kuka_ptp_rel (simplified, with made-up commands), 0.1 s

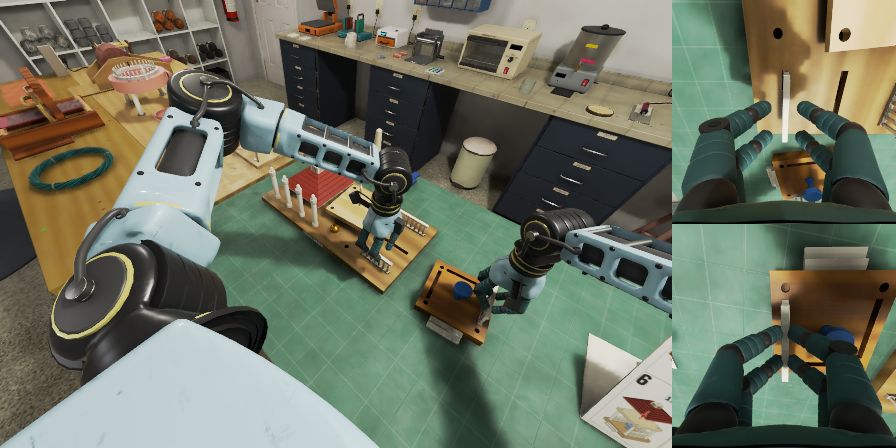R joints 101 2 -126 66 -63 65 135, 526 -17 72, -1 -2 -100, -16 99 -2, 1, tips 19 -7 130, 19 10 130, -19 10 130, -19 -7 130. L joints 108 53 -124 108 -86 69 50, 455 243 94, 1 0 -100, 100 -1 1, 25, tips 19 21 131, 19 -21 131, -19 -21 131, -19 21 131. Torso joints 753. Base. Camera 110 56 592, 49 46 -74, 68 -73 0

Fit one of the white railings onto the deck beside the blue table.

R: PTP_REL {A1 -0.23, A2 -0.08, A3 -0.05, A4 -0.25, A5 -0.04, A6 -0.07, A7 -0.11}
R: GRIP(0.0)
L: PTP_REL {A1 -0.03, A2 -0.03, A3 0.01, A4 -0.07, A5 0.02, A6 0.00, A7 -0.04}
L: GRIP(25.1)
